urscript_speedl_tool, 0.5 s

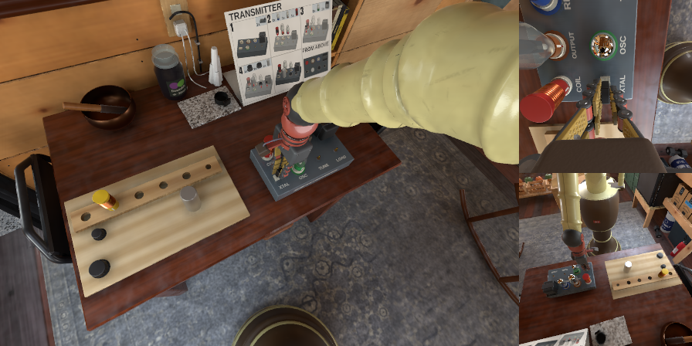R 121 614 316, 0 100 -1, 48 -1 -88, 12. Camera 707, 9 89 44, 100 -10 0

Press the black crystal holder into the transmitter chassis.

speedl(in_tool([0.000, 0.000, 0.019, 0.00, 0.00, 0.00]), a=5)
rq_move(255)
